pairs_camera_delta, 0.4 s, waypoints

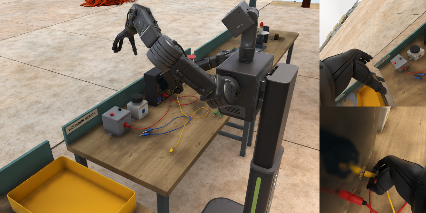R 85 -88 1999, -57 77 30, 53 6 85, 3, tips 14 28 90, 16 49 91, 5 38 54, -9 36 48, -19 35 43. L -148 -248 1298, 3 86 50, 83 25 -49, 81, tips 13 10 103, 18 -89 104, 3 -90 105, -11 -90 102, -24 -88 86. Base. Camera 973, -3 -86 -50

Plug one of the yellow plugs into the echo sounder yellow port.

R: position x=-9 y=-4 z=+2 rotation rx=+2.0 ry=+0.0 rz=+3.2 grip=-3 thumb thumb_x=+5 thumb_y=+23 thumb_z=-14 index index_x=+4 index_y=-22 index_z=-18 middle middle_x=+0 middle_y=+0 middle_z=-2 ring ring_x=+0 ring_y=+0 ring_z=-1 little little_x=+1 little_y=-1 little_z=+0 | L: position x=+0 y=+0 z=-1
